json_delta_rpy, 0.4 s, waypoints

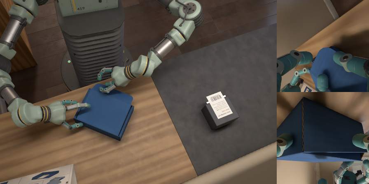R 571 -144 920, -8 80 -60, -85 26 45, 97, tips 0 -57 147, 49 29 147, -48 28 147. L 468 -21 927, -17 -72 -68, -7 69 -72, 37, tips 0 26 147, 22 -13 147, -23 -14 147. Base. Camera 980 -70 2024, -36 16 -92, 26 96 6

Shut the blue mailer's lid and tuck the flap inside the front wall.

{"right": {"position": {"x": -0.4, "y": 0.4, "z": -0.1}, "rotation": {"roll": 0.1, "pitch": 0.1, "yaw": 0.1}, "grip": 0.67, "thumb": {"thumb_x": 0.0, "thumb_y": 4.0, "thumb_z": 0.0}, "index": {"index_x": 0.7, "index_y": 0.3, "index_z": 0.3}, "middle": {"middle_x": -0.4, "middle_y": 0.1, "middle_z": 0.0}}, "left": {"position": {"x": 3.8, "y": -3.3, "z": 0.3}, "rotation": {"roll": -1.1, "pitch": -1.5, "yaw": 1.8}, "grip": 0.27, "thumb": {"thumb_x": 0.0, "thumb_y": -0.5, "thumb_z": -0.6}, "index": {"index_x": 0.3, "index_y": -0.2, "index_z": 0.1}, "middle": {"middle_x": -3.3, "middle_y": -0.7, "middle_z": 0.8}}}
